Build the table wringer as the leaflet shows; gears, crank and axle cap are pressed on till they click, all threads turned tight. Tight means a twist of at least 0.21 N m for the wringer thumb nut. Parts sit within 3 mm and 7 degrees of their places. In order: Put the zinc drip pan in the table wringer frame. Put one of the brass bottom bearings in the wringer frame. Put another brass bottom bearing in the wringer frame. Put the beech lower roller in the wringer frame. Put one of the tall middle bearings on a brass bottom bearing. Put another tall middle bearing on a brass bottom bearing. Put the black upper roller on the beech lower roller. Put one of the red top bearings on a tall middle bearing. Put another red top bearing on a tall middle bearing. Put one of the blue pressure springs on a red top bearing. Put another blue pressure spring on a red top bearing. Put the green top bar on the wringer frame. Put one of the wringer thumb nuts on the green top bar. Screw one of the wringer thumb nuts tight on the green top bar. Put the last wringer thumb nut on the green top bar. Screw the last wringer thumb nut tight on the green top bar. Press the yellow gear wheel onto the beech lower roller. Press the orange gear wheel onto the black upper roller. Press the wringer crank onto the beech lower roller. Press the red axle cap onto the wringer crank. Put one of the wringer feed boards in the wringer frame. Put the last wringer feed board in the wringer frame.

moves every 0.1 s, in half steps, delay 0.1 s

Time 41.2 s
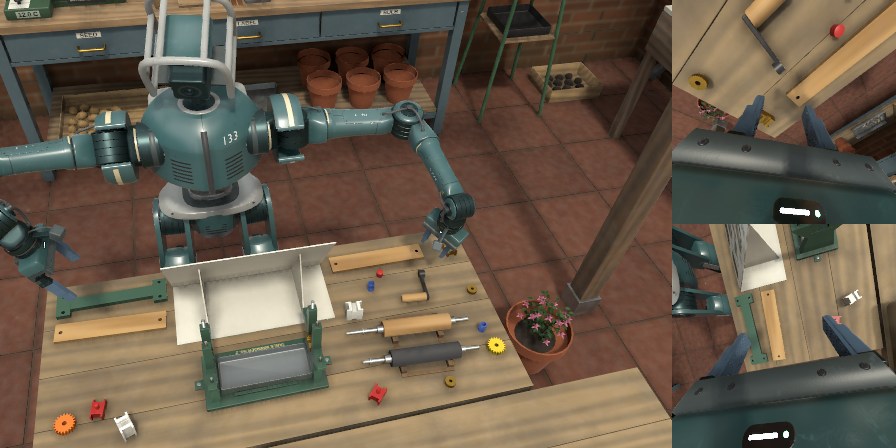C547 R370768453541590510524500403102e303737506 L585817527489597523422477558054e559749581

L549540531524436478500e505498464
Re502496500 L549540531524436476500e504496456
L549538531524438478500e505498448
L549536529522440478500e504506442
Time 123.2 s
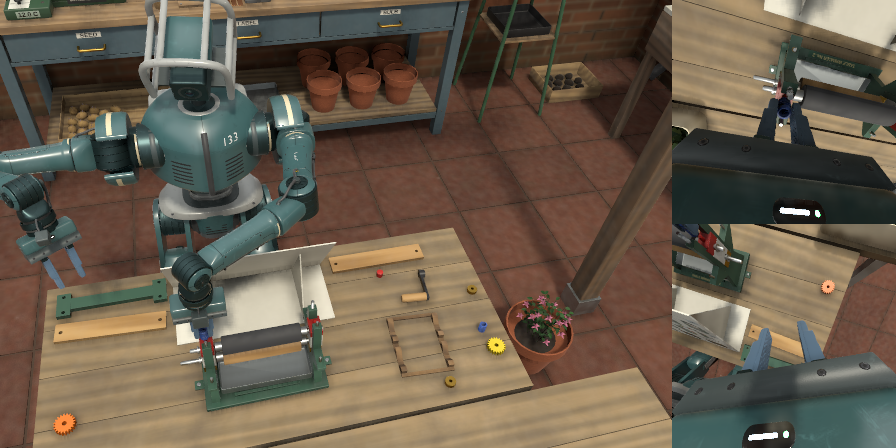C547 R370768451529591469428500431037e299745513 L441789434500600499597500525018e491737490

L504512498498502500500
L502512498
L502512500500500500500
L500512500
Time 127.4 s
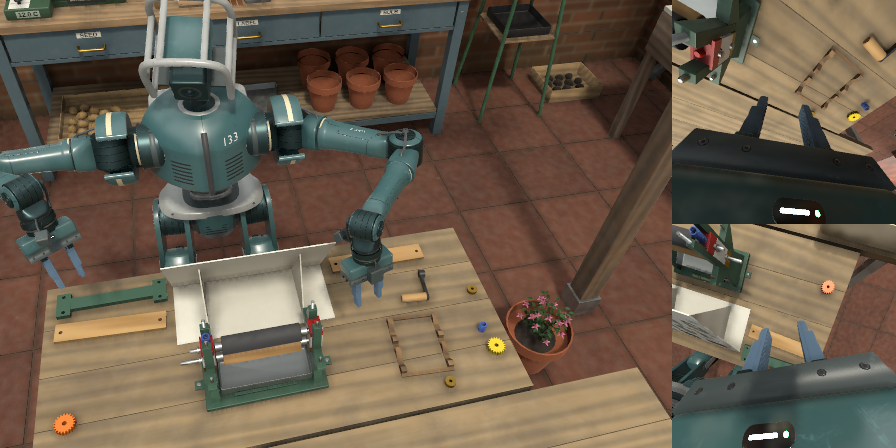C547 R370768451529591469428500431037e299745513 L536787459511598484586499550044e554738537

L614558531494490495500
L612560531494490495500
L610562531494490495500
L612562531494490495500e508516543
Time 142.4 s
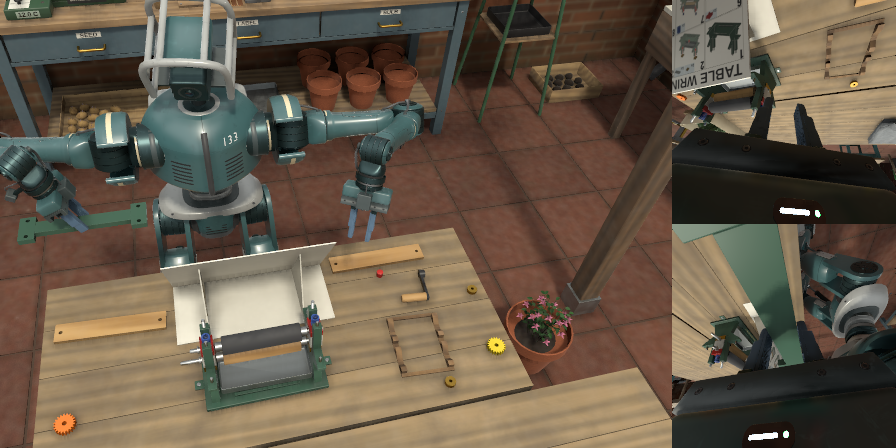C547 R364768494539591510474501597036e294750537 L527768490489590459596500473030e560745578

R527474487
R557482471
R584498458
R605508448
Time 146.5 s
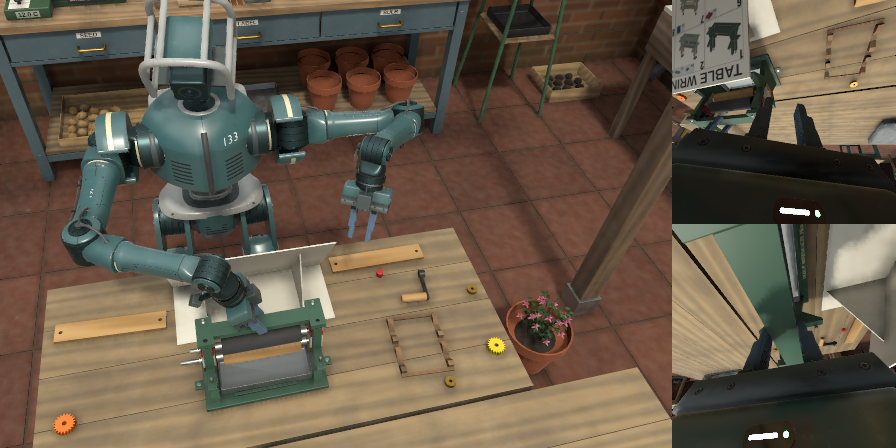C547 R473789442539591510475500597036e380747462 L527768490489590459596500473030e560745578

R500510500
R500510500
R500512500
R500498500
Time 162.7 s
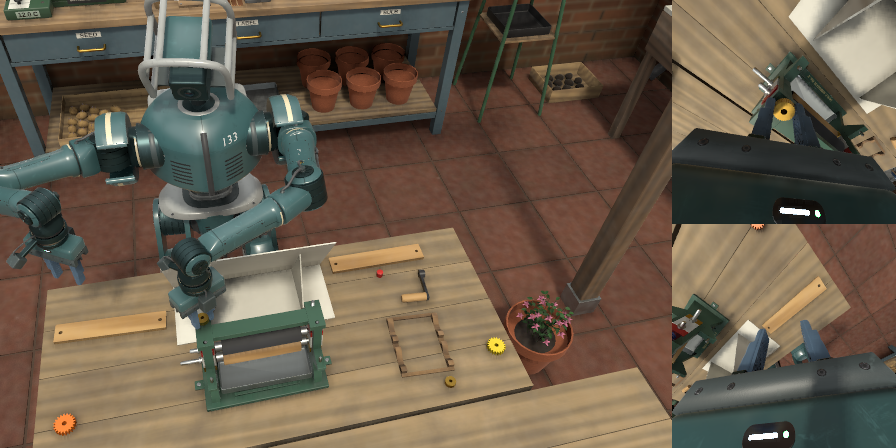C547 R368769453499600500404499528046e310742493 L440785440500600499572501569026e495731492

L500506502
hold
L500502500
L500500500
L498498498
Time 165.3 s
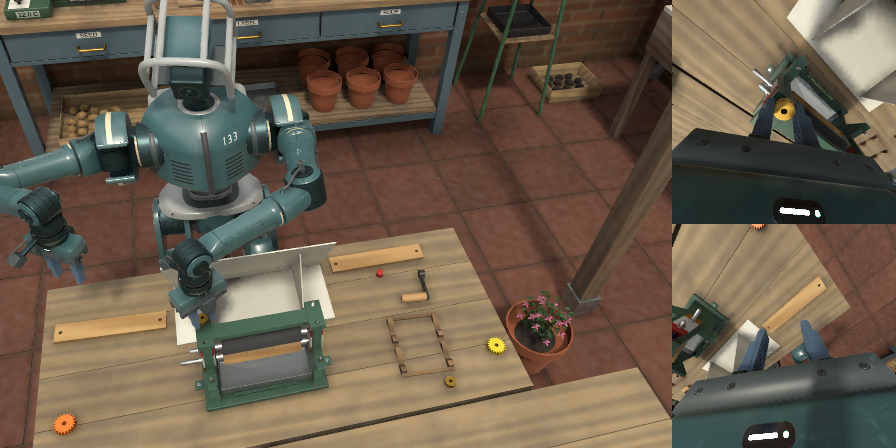C547 R368768454499600500404499528046e310742493 L440785439499600499575501567026e494731492

L502504500500502500500
L500502500
L498500500500502500500
L498500502500502500500
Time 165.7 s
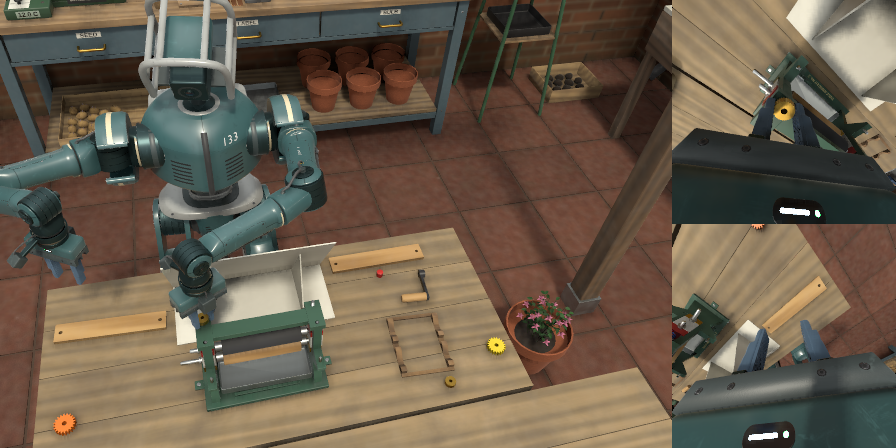C547 R368768454499600500404499528046e310742493 L440785439499600499575501566026e495731492

L496502500
L492504497
L492506495500500500500
L490506495
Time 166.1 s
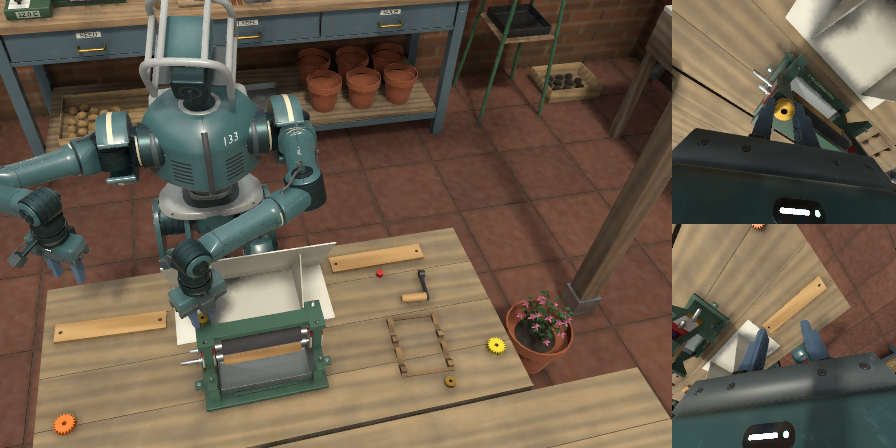C547 R368768454499600500404499528046e310742493 L440785439499600500576501565025e494731492

L488506495
L490504497500502502500
L494500497
L498500500
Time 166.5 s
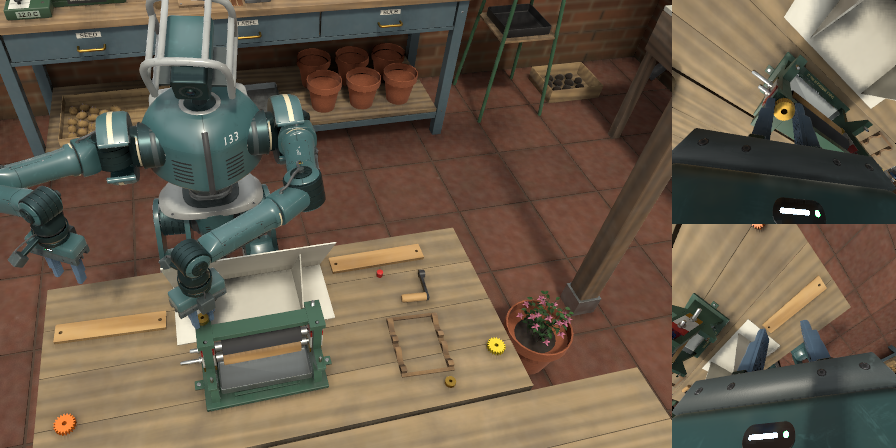C547 R368768454499600500404499528046e310742493 L440785439500600500577500564025e493731492

L500500502
L502502504
L502504504
hold
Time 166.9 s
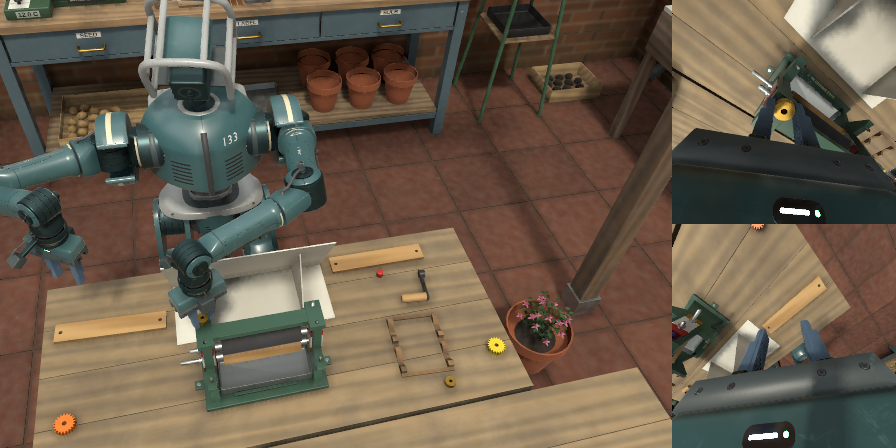C547 R368768453499600500404499528046e310742493 L440785440499600500578501563025e494731492

L502506502
L502506500
L500506498
hold
L500506496
L500506498
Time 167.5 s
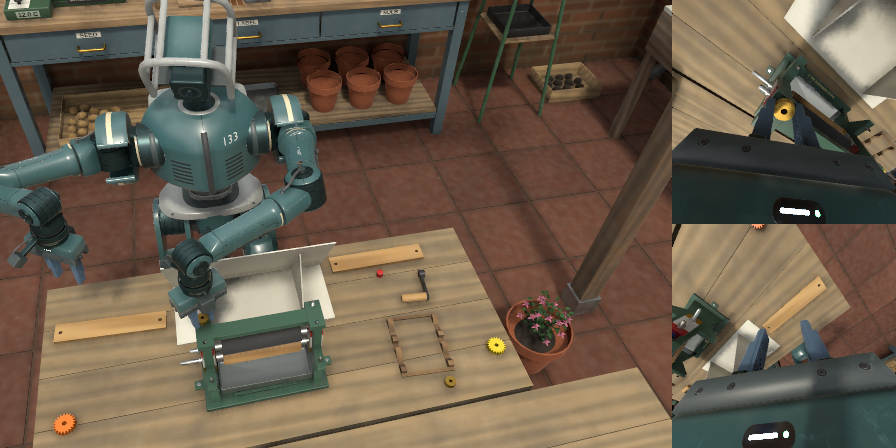C547 R368768454499600500404499528046e310742493 L440785440499600500578501563025e494731492

L498506500
hold
L496506502
L496506504
L493506505
L493506507
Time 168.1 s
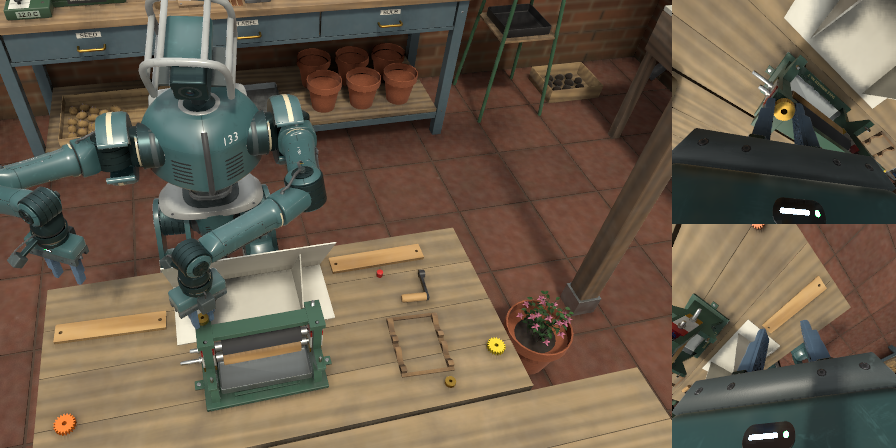C547 R368768454499600500404499528046e310742493 L440785440499600500578501563025e494731492

L491506509
L491506511
L493504509
L495502508
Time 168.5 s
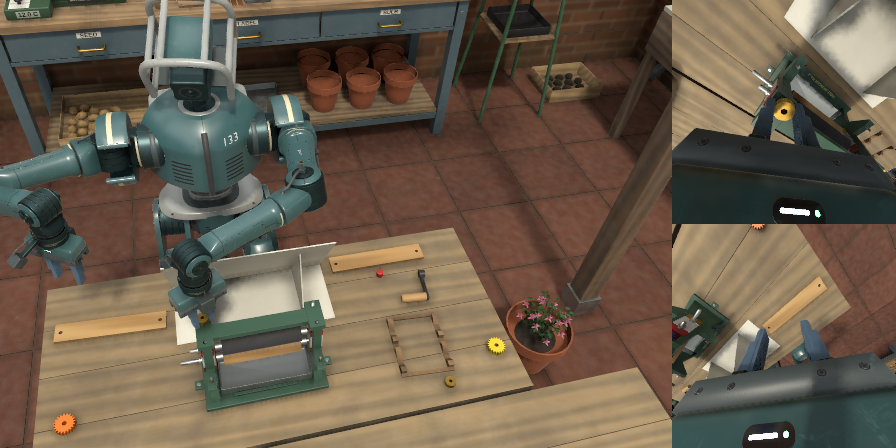C547 R368768453499600500404499528046e310742493 L440785439500600499578501563025e494731492

L496498504
L498498500
L498502498
L500504498
L500506498
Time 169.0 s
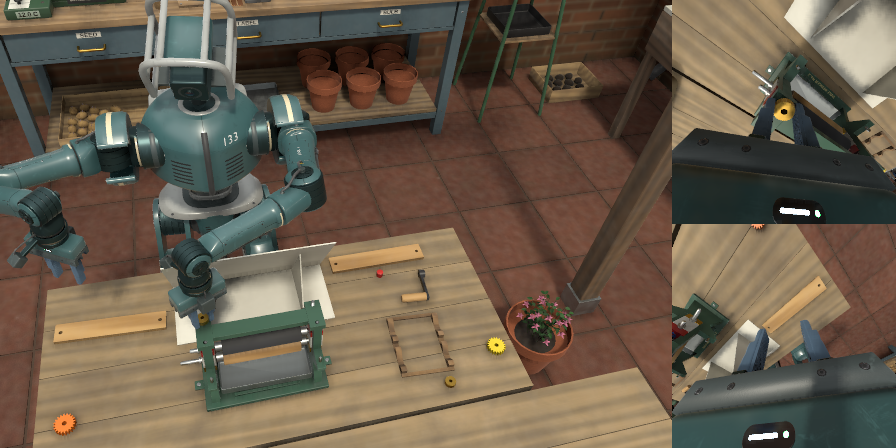C547 R368768454499600500404499528046e310742493 L440785439499600499578501563025e494731492

L500508498
hold
hold
hold
L502506500
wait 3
L504506502
L506506505
L508506505
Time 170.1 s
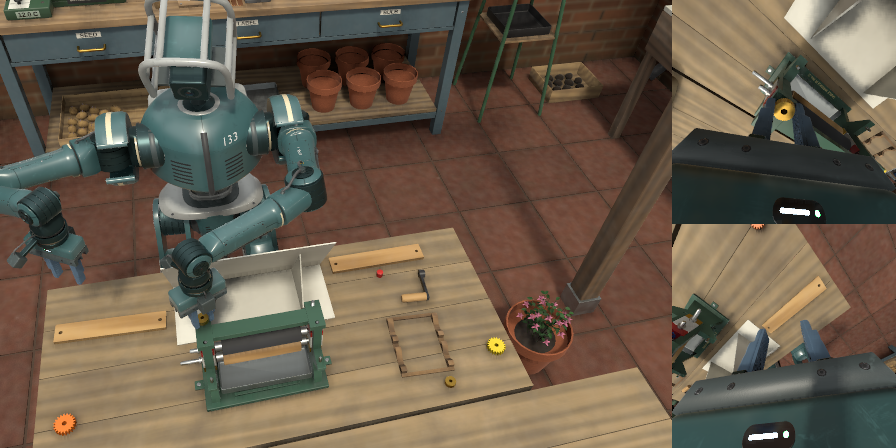C547 R368768454499600500404499528046e310742493 L440785440499600499578501563025e495731492

L510506505
hold
L508506503
L506506501
L504506498
L502508496
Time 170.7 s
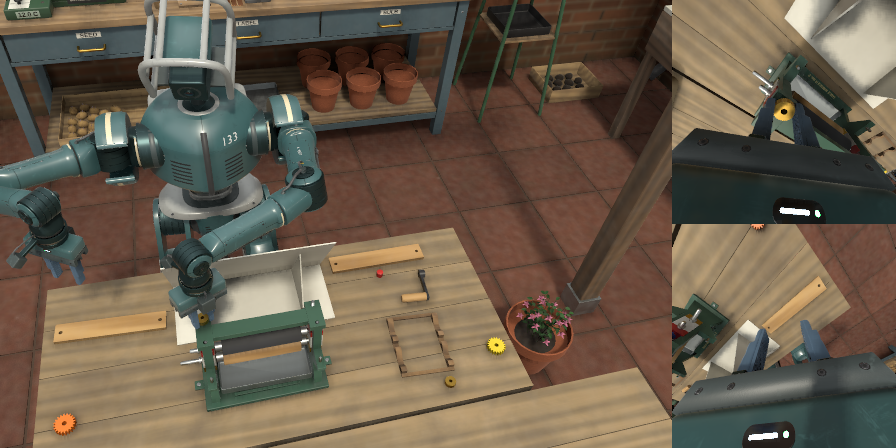C547 R368768454499600500404499528046e310742493 L440785440499600499578501563025e495731492

L500508496
L500506496
hold
hold
L500506498
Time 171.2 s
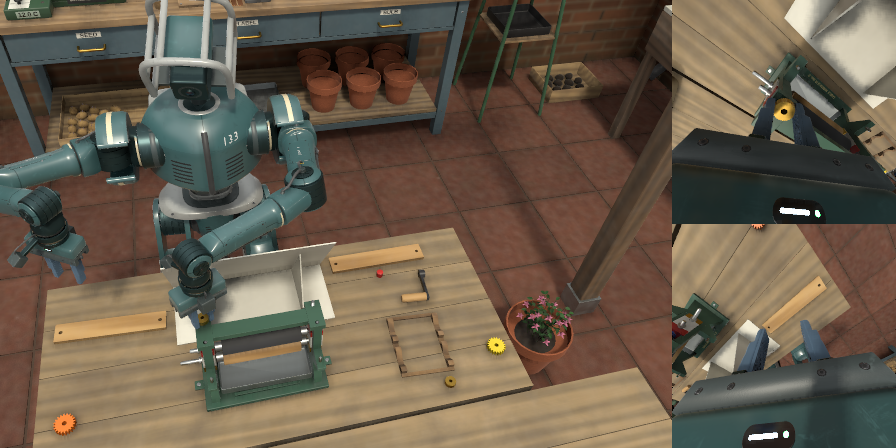C547 R368768454499600500404499528046e310742493 L440785440499600500578501563025e494732492

hold
L502506496
L505506494
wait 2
L507508493
L509506491
L511506489
L511506487
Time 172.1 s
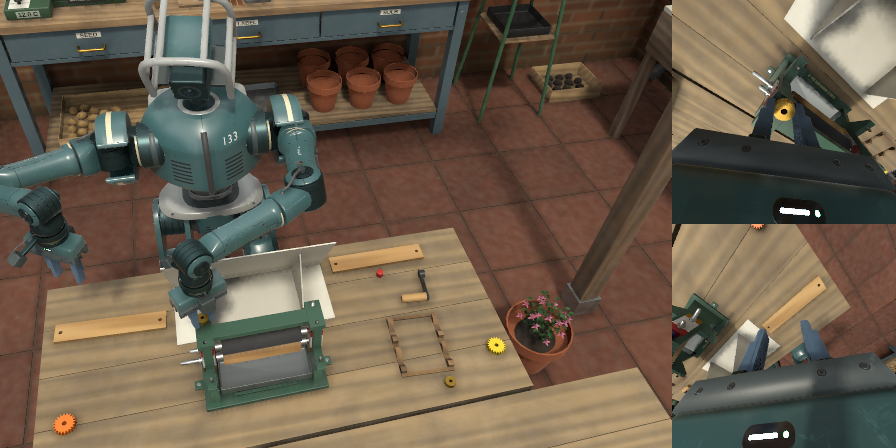C547 R368768454499600500404499528046e310742493 L440785440498600500578501563025e494732492

L511504489
L509500493
L506500497
L506502499
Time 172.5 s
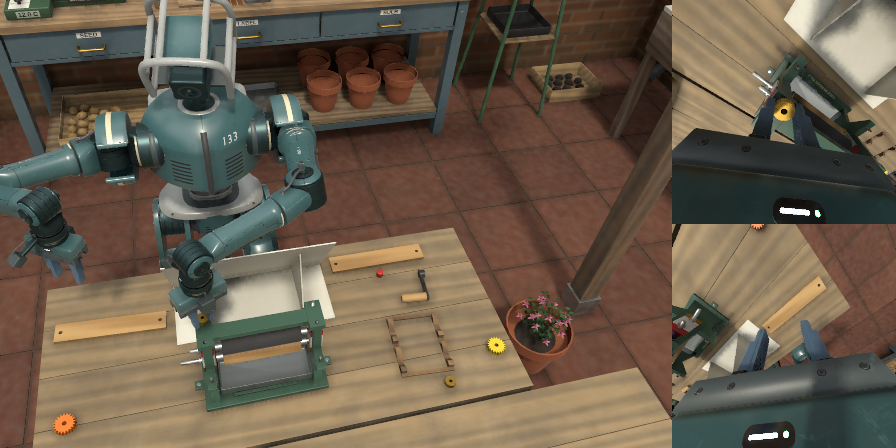C547 R368768454499600500404499528046e310742493 L440785440498600500578501562025e495732492

L504504500
L504506500
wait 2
L502506500
L502506498
L500506498
hold
L502508496
L502506496
L499506494
L499506492
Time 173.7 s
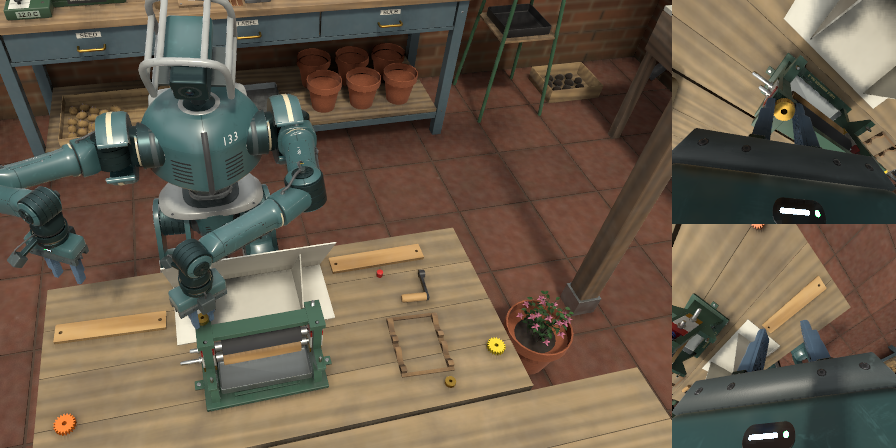C547 R368768454499600500404499528046e310742493 L440785440499600500578501563025e494732492

L499506490
hold
L499506492
L500506496
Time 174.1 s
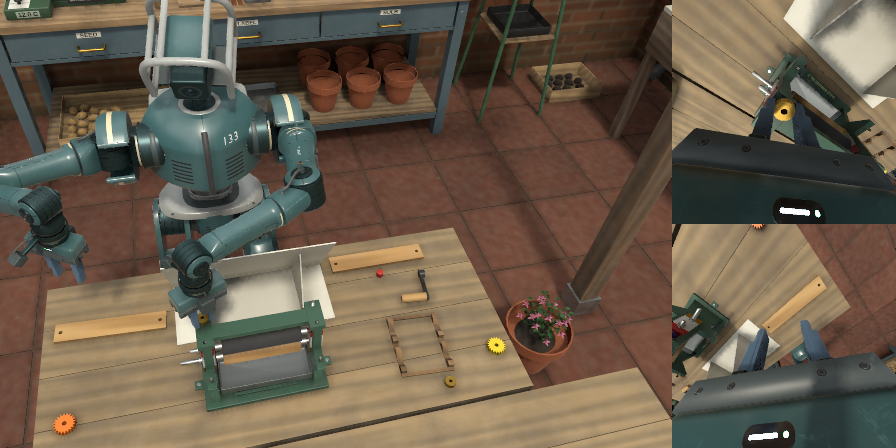C547 R368768454499600500404499528046e310742493 L440785440499600500578501563025e494732492

L502506500
L504506502
L504506504
hold
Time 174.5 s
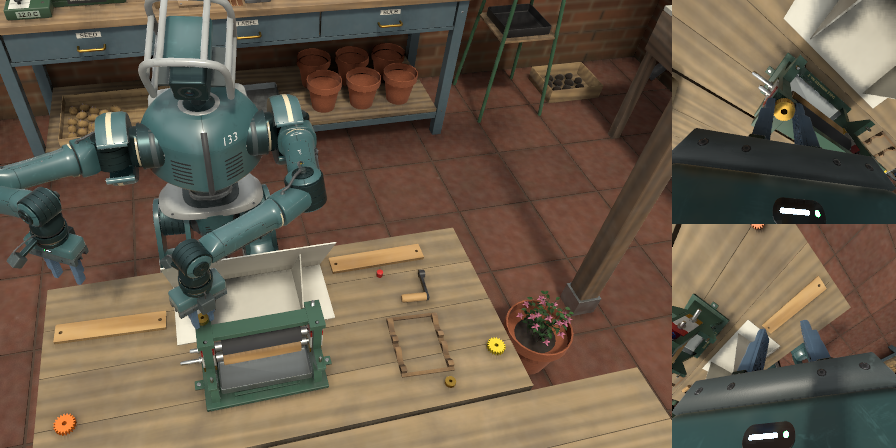C547 R368768454499600500404499528046e310742493 L440786440499600500578501563025e495732492

hold
L502506502
L502504500
L502502498
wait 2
L502504500
L502508500
L502514500
L500500500500498500500
hold
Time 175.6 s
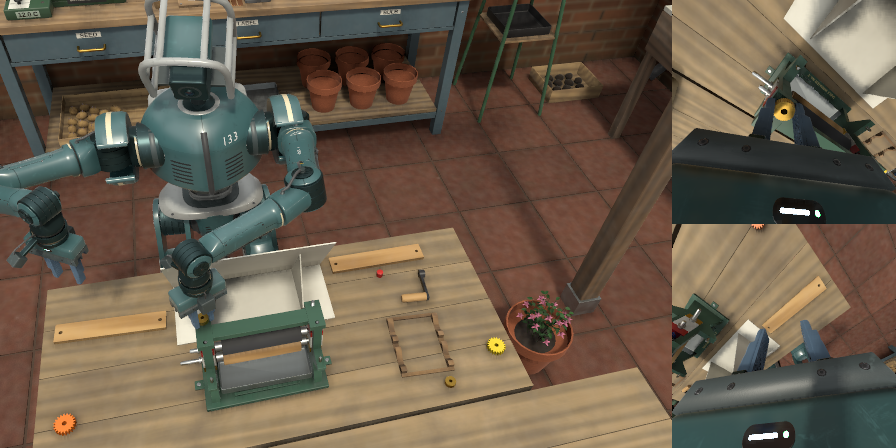C547 R368768454499600500404499528046e310742493 L440786440499600500578501563025e494732492

hold
hold
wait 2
L502500498498540500508
L502500498498586500500
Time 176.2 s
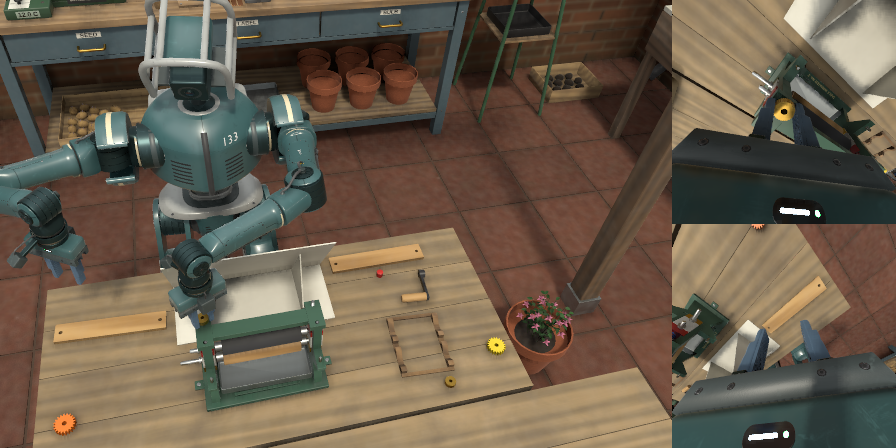C547 R368768454499600500404499528046e310742493 L440786440499600500578501563025e494732492

L502500500498608500500
L500500500498610500500
L502500500498610502500
L502500500500610502500
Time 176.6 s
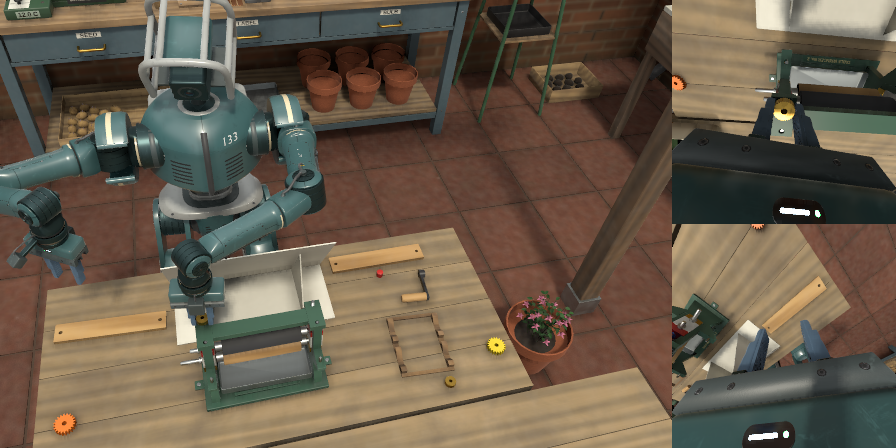C547 R368768454499600500404499528046e310742493 L440786439499600500600501499026e494733492

L502500500500610500500
L502500500498610500500
L504500500498610502500
L504500500498610500500
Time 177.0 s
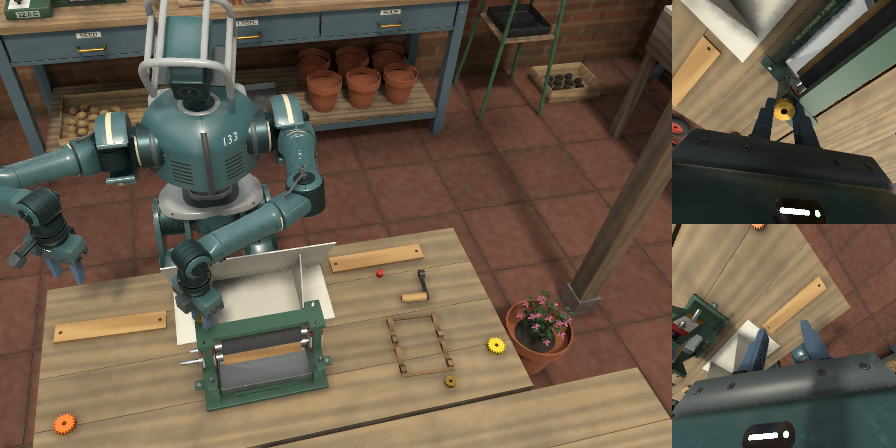C547 R368768454499600500404499528046e310742493 L440786439499600500569500428026e495735491

L504500498500610500500
L504500498500610500500
L504500498498610500500
L504500498498610500500
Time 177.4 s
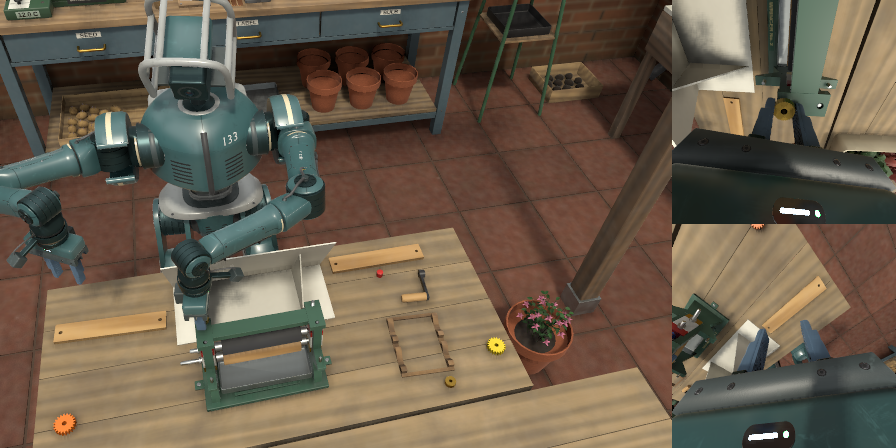C547 R368768454499600500404499528046e310742493 L439786440499600500496500400026e495737491

L504500498498610500500
L504500496498610500500
L504500496498610502500
L504500496498610502500
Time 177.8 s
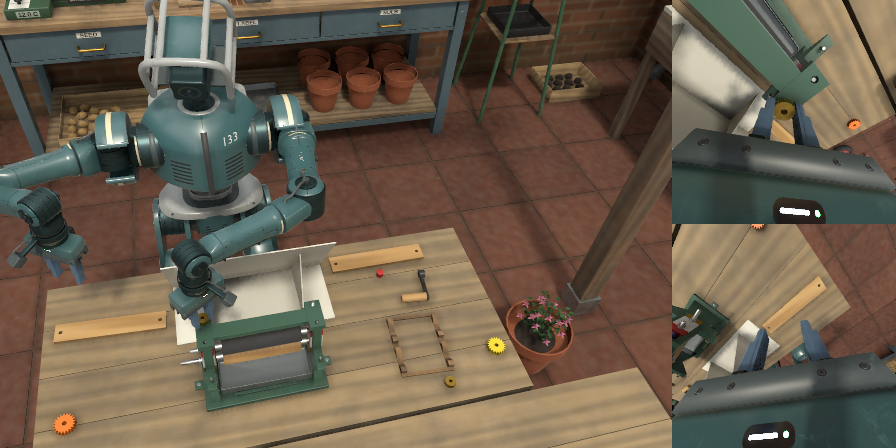C547 R368768454499600500404499528046e310742493 L440786440499600500426500433026e495738491

L502500496498610502500
L502500496498610500500
L502500496496610502500
L502500496498602502500
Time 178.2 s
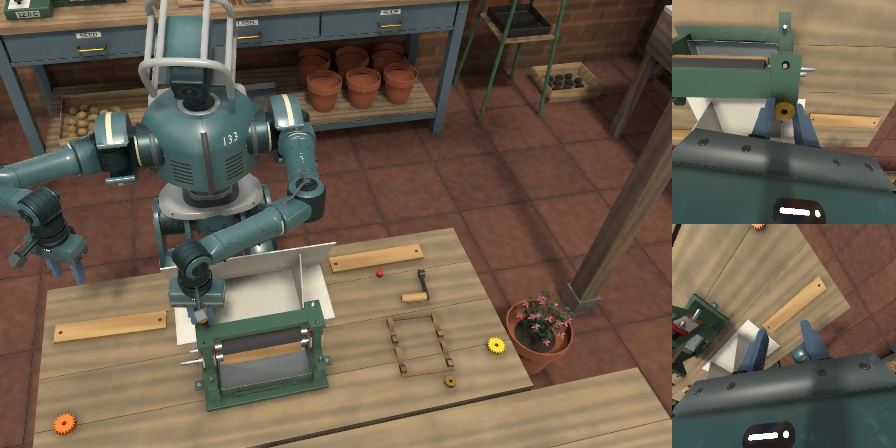C547 R368768454499600500404499528046e310742493 L440786440499600501400499506026e495739491

L502500496498566500500
hold
hold
hold
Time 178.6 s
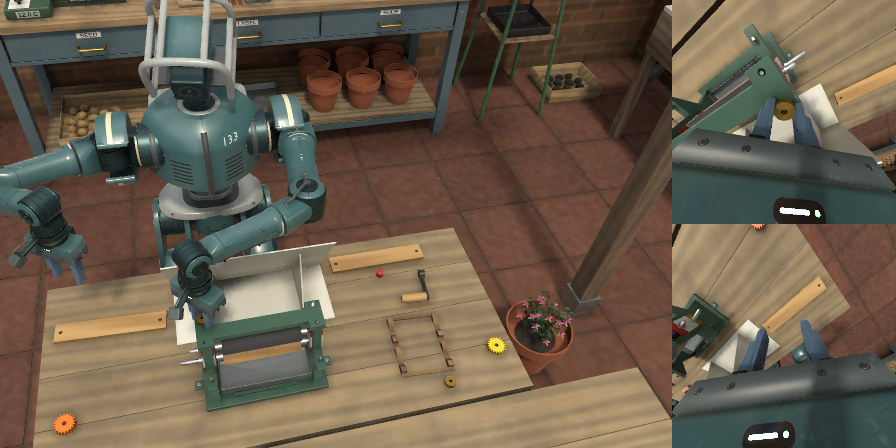C547 R368768454499600500404499528046e310742493 L440786440499600500415499553026e495739491

L500500500500500500500
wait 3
L500500498500452500510
L500500496500404500508
L500500498500384500500
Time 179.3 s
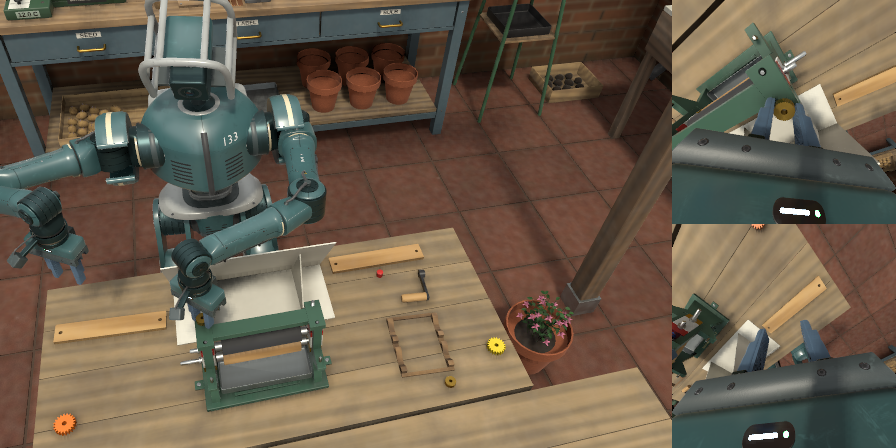C547 R368768454499600500404499528046e310742493 L440786440499600500410499543031e495739491

L500500500500384500500
L500500500502382500500
L500500500502382500500
L500500500502384498500
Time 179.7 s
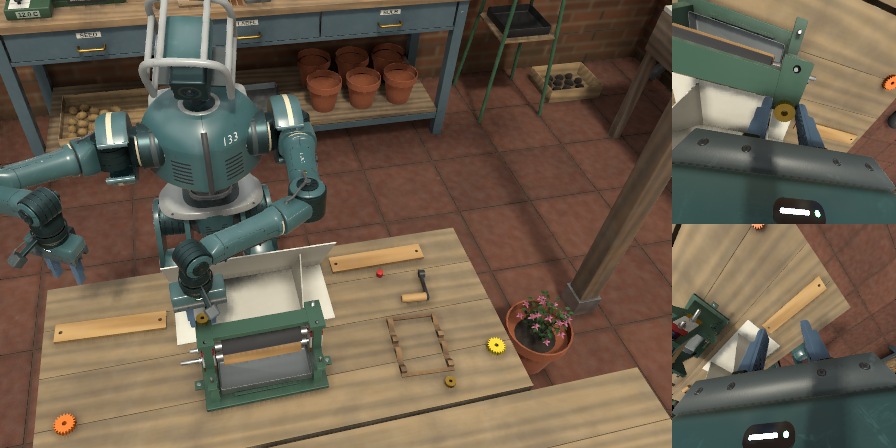C547 R368768454499600500404499528046e310742493 L440786439499600500408499461034e495738491

L500500500502384498500
L500500500500382500500
L500500500500382500500
L500500500502382500500
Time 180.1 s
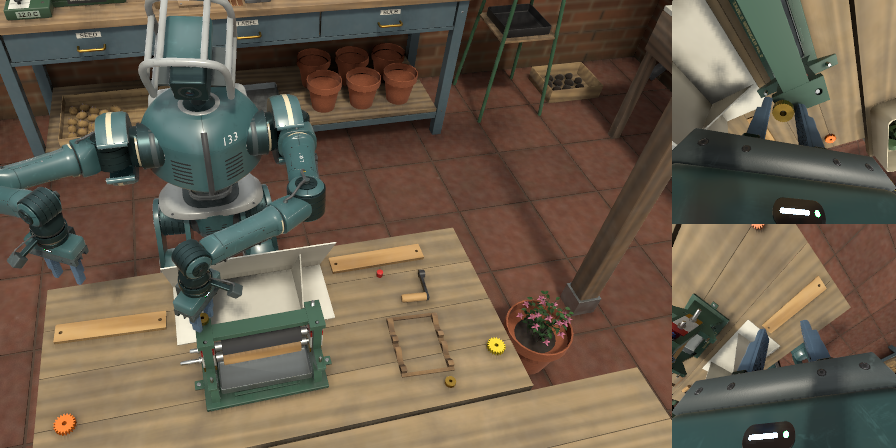C547 R368768454499600500404499528046e310742493 L440786439499600500469500405034e495738491

L498500500502384500500
L500500498502384498500
L500500500500382498500
L500500500500382498500
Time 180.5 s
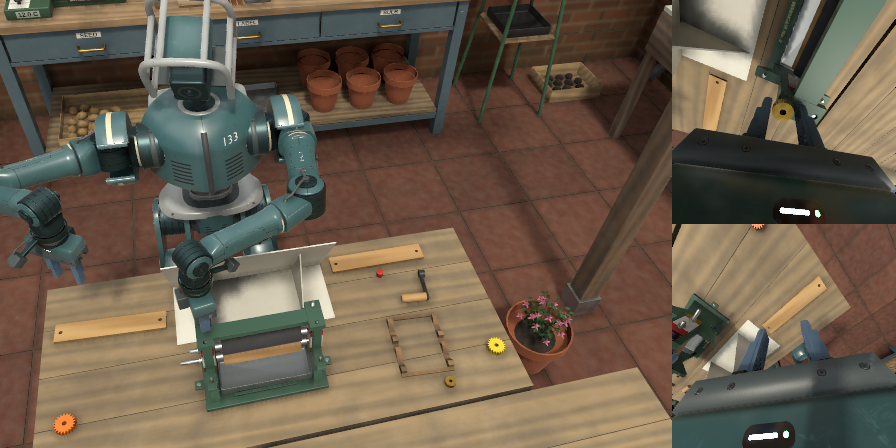C547 R368768454499600500404499528046e310742493 L440786439499600500550501414034e495737491

L500500500500384500500
L500500500502384500500
L500500500502382500500
L500500500502382500500
